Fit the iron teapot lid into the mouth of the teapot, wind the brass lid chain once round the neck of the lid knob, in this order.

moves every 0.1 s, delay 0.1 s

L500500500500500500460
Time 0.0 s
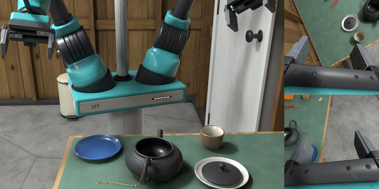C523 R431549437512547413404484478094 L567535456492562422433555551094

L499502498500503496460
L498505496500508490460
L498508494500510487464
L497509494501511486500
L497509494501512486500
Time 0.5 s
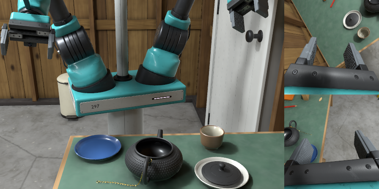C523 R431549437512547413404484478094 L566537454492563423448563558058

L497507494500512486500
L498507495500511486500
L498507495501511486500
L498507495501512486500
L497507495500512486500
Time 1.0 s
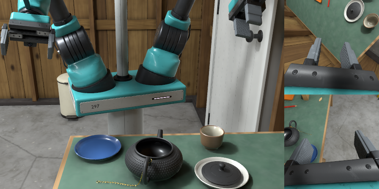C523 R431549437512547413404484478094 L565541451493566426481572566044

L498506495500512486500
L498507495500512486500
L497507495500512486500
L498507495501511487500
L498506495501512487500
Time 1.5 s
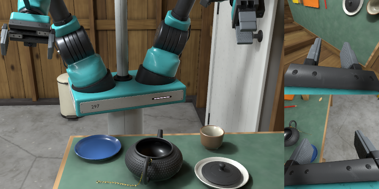C523 R431549437512547413404484478094 L564545449493568427516573567044

L497507495501512487500
L497508495500512487500
L498508494500512486500
L498507495501513486500
L498507495501513487500
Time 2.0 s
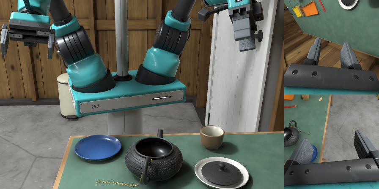C523 R431549437512547413404484478094 L562549446495571430549563560044

L497507494500512487500
L498507494500512487500
L498507495501513487500
L497507495501513487500
L497508494501513487500
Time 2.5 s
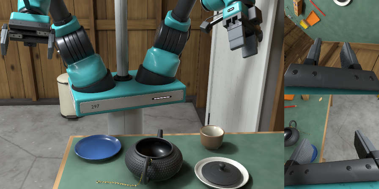C523 R431549437512547413404484478094 L561553443495573432576547545044

L498507494500513487500
L498507495500513487500
L498508495501513487500
L498507494501513487500
L497506494500513487500
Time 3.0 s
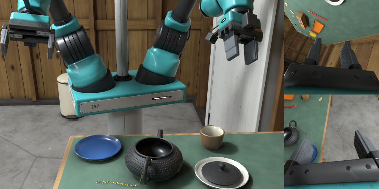C523 R431549437512547413404484478094 L560557440496575434594526524044

L497507495500513487500
L498508495501513488500
L498507495501513488500
L497507494501513488500
L497507494501513488500
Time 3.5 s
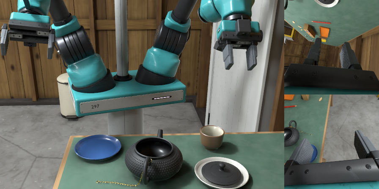C523 R431549437512547413404484478094 L558561437498576435600502499044

L498507494501513488500
L498507495501513487500
L498508495501513487500
L498508495501514488500
L498507494501514488500
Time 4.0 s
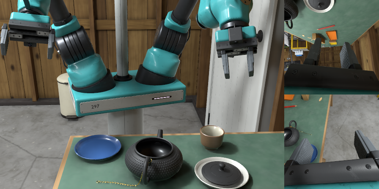C523 R431549437512547413404484478094 L557565434500578437594479474044

L497506494500514488500
L497507494501513488500
L498508495501513488500
L497507494501514488500
L499507495501514488500
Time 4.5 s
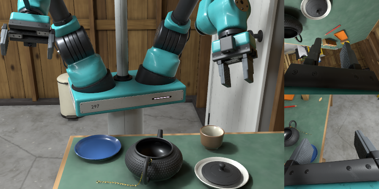C523 R431549437512547413404484478094 L556569431501578438577460451044

L497507495501514488500
L498507495501513488500
L498507494501513488500
L499505496501510491500
L499502498
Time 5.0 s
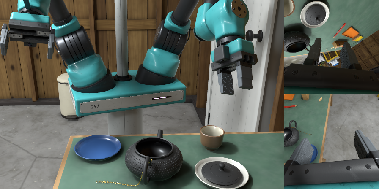C523 R431549437512547413404484478094 L555573428503579439552447433044

hold
hold
L500500500500501499500
L499503498500506495500
L498506495501511491500
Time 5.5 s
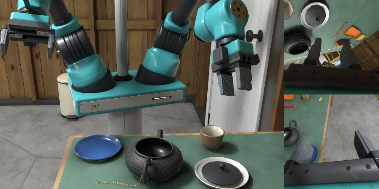C523 R431549437512547413404484478094 L554573427503579439548445431044

L498508494501514489500
L497507495501514488500
L498507495502514488500
L497507494502514488500
L498507494501514488500
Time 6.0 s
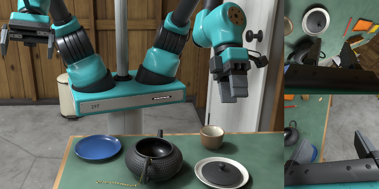C523 R431549437512547413404484478094 L553577424504580441516441421044

L498507495501514489500
L498508495501514489500
L498507494501514488500
L498507494502514488500
L497507495502514489500
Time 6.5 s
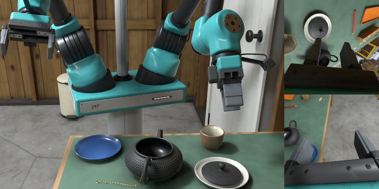C523 R431549437512547413404484478094 L552581421506580441481443420044

L497507495501514489500
L498507494501514488500
L498507494502514489500
L498507495502514489500
L498507495501514488500
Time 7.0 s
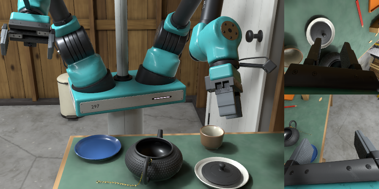C523 R431549437512547413404484478094 L551585419507581442449453428044

L498507494501514488500
L498508494502514489500
L498508495502514489500
L497508495502514489500
L498507495502514489500
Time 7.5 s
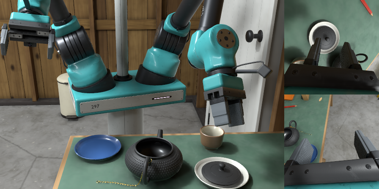C523 R431549437512547413404484478094 L549589416509581442423469444044

L498508495502514488500
L498508495502514488500
L497510494502514489500
L497513492503513490500
L497515492503512491500
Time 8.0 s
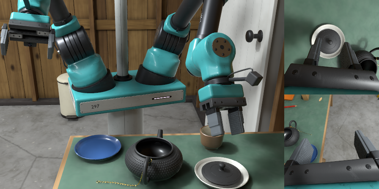C523 R431549437512547413404484478094 L548594413511581443406489467044

L496514492502512491500
L496515492502507494500
L496514492501502498500
L498508495
hold
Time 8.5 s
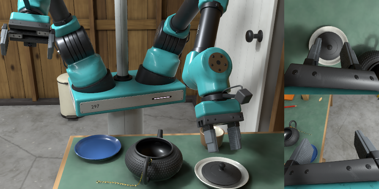C523 R431549437512547413404484478094 L546602408512582444402500480044

L500500500
hold
L500501500500500500489
L500507499
L500513498
L500517498
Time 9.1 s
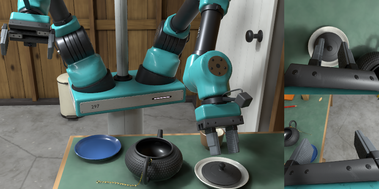C523 R431549437512547413404484478094 L546604408512582444402500480033

L500518498
L501516498
L501513498
L500508499
hold
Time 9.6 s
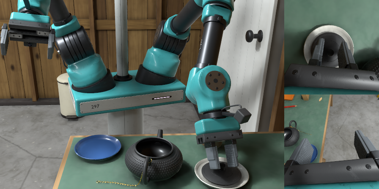C523 R431549437512547413404484478094 L546613407512582444402500479033

hold
L500500500500500500474
hold
hold
hold
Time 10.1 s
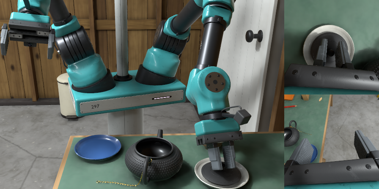C523 R431549437512547413404484478094 L546613407512582444402500479017

hold
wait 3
L499491500500501500500
L499480500500502500500
L498467500500503500500
L497460500500504500500
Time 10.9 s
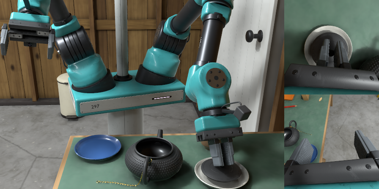C523 R431549437512547413404484478094 L546609407511582444402500481014

L490458502500505500500
L482461503500505500500
L469473505500505500500
L458485507500505500500
L453495508500505500500
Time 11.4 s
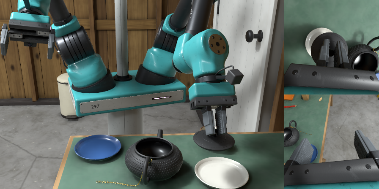C523 R431549437512547413404484478094 L538589408506582443401500490014

L451500508500505500500
L453502508500505500500
L456502508500505500500
L466505506
L476509504500501500500
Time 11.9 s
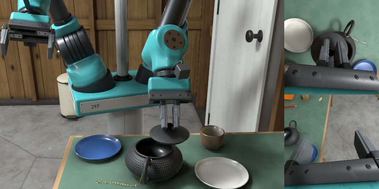C523 R431549437512547413404484478094 L513589413501582443400500499014

L487513502500501500500
L494514501
L500509500
L500502500
hold
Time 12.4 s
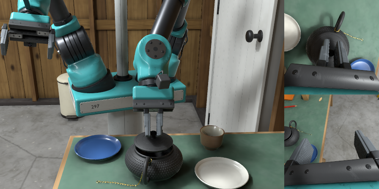C523 R431549437512547413404484478094 L506595414500582443400500500014

hold
L501502501
L501505501
L501506501
L500506500
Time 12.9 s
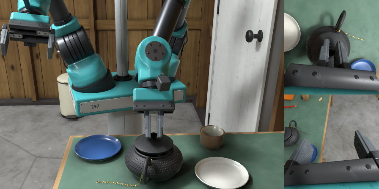C523 R431549437512547413404484478094 L506596414500582443400500500014

L500507500
L500506500
L501503500
hold
hold
L500499500
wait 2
L500500500
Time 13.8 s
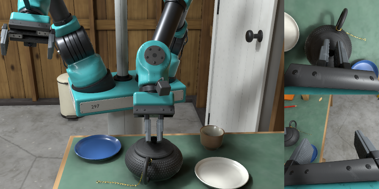C523 R431549437512547413404484478094 L506599414500582443400500500014

L500500500500500500519
hold
hold
hold
hold
hold
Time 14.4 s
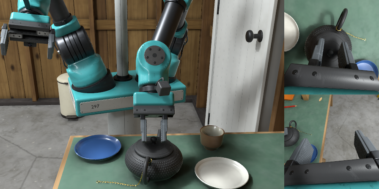C523 R431549437512547413404484478094 L506599414500582443400500501033

L501492500500495500500
L501483500499489500500
L496476499499485500500
L491477496499482500500
L483489493499481500500
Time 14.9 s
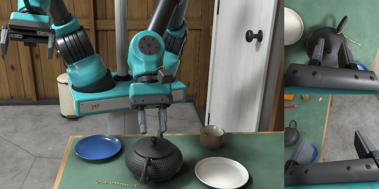C523 R431549437512547413404484478094 L505591413510581443401500483033

L476503490499481499500
L473511490499482499500
L473513490499481500500
L474515490499481500500
L475517490499482499500
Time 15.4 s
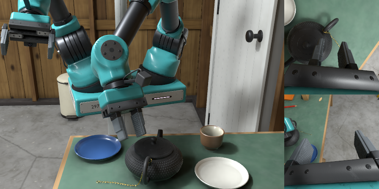C523 R431549437512547413404484478094 L492594408530580449414500449033

L477520491500488499500
L477524491500493500500
L479526491
L482528493
L487524495
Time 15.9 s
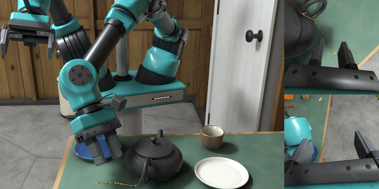C523 R431549437512547413404484478094 L480606403538580454423500436033

L491517496
L495509498
hold
hold
hold
L502505500500500500494
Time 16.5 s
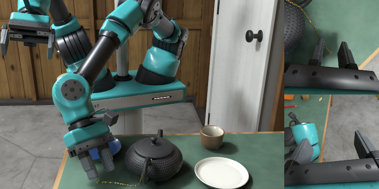C523 R431549437512547413404484478094 L477613402538580454423500436033

L504510499
L504510499
L502507499
L501506500
L500506500
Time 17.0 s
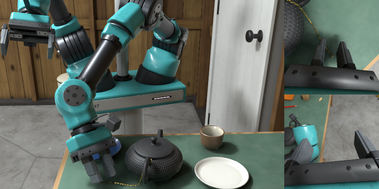C523 R431549437512547413404484478094 L478616402538580454423500436027

hold
hold
L500502500500500500472
hold
hold
hold
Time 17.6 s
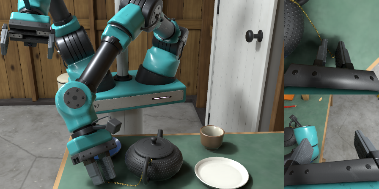C523 R431549437512547413404484478094 L478617402539580454423500436017

hold
hold
hold
hold
L500493500500501500500
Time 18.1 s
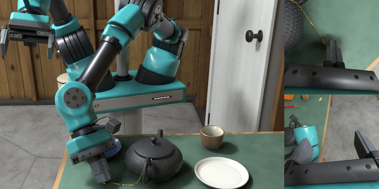C523 R431549437512547413404484478094 L478617402538580454423500436000

L500482500500502500500
L500468500501503501500
L501460502501504501500
L503458509501504501500
L505460517501504501500
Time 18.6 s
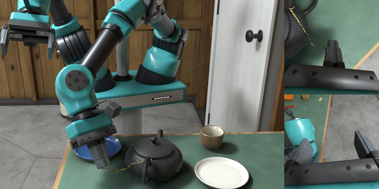C523 R431549437512547413404484478094 L478606402535581453420500440000

L507469527501504501500
L510477535502504500500
L513484538502504500500
L512489537501504501500
L510493529501503501500
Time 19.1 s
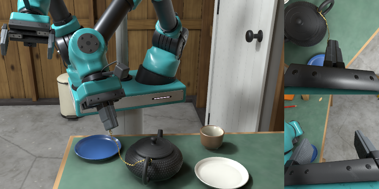C523 R431549437512547413404484478094 L482590418531582452416500446000

L506496519
L503499509501501500500
L501500503
hold
hold
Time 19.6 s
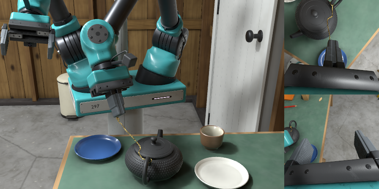C523 R431549437512547413404484478094 L486588427529583452414500449000

hold
hold
hold
hold
hold
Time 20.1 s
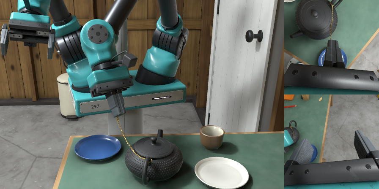C523 R431549437512547413404484478094 L486588427529583452414500449000

L507500506501501501500
L516501512501502501500
L526502514501503501500
L531505514501503500500
L535508512501503500500
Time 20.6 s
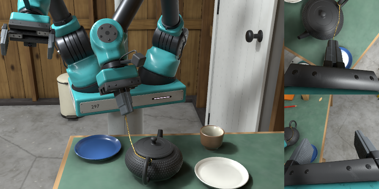C523 R431549437512547413404484478094 L492588431526584452412500452000

L534512508501504501500
L536515503501504501500
L535515499501503500500
L534514492500503500500
L532510485499504500500
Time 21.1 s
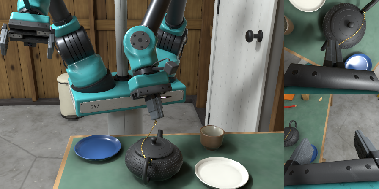C523 R431549437512547413404484478094 L511595434523585452410500457000

L528507477499505499500
L524504471499506499500
L516501466498507499500
L508499463497509499500
L498499462498511499500
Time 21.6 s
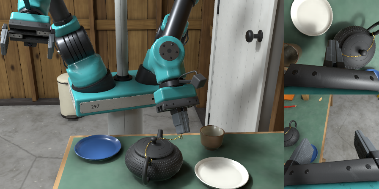C523 R431549437512547413404484478094 L525598421518583448406500467000

L491498463498512500500
L482496467497514500500
L474493472497514500500
L467491480498512500500
L464491487499509500500
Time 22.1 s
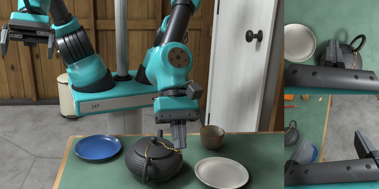C523 R431549437512547413404484478094 L518597402506581442401500490000

L463495497500507499500
L463498505500506499500
L465500514500505500500
L471503523501504501500
L479506530502504500500
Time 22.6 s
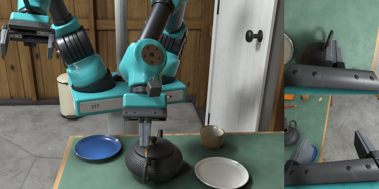C523 R431549437512547413404484478094 L499594402498581441400500504000

L488509532502503500500
L497509532
L506507529502500500500
L513504524502499500500
L517503518502498500500
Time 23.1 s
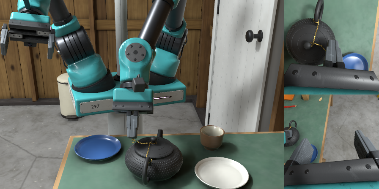C523 R431549437512547413404484478094 L494598418496583444400500507000

L520503513501498500500
L519502509501498500500
L516503506501497501500
L510504504
L505503502
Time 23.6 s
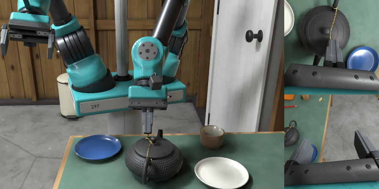C523 R431549437512547413404484478094 L503599425498584445400500503000

hold
hold
hold
L500500500500500500516
hold
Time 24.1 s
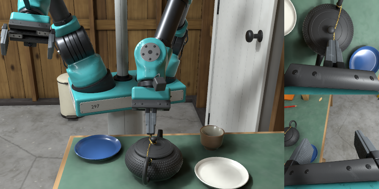C523 R431549437512547413404484478094 L504600426498584445400500503000

hold
hold
hold
hold
L500492500
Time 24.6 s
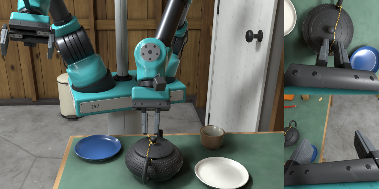C523 R431549437512547413404484478094 L504600426498584445400500503016

L500481501501499500500
L502469504
L504462510502499499540
L510462522502498499540
L514466533502498500540
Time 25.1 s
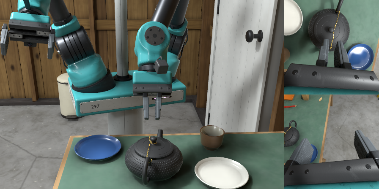C523 R431549437512547413404484478094 L506588428499584447400500501016

L519471539502498500540
L518475541503498500540
L518478540503498500540
L516482535502498500540
L512487526502499500540
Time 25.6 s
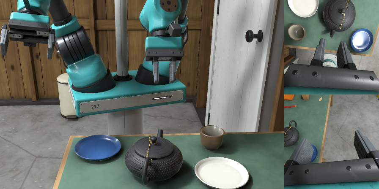C523 R431549437512547413404484478094 L514572448501586450400500498033

L507491517501499500540
L503496508501500499540
L502499503501500499534
L500500500
hold
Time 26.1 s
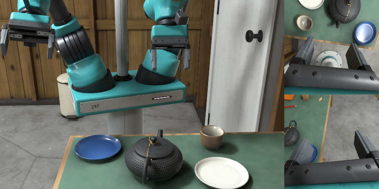C523 R431549437512547413404484478094 L518568456502587451400500497078

hold
hold
hold
hold
hold
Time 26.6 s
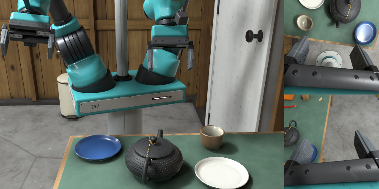C523 R431549437512547413404484478094 L518568456502587451400500497094

hold
hold
hold
hold
hold
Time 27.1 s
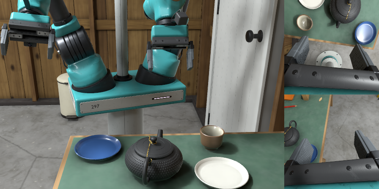C523 R431549437512547413404484478094 L518568456502587451400500497094

hold
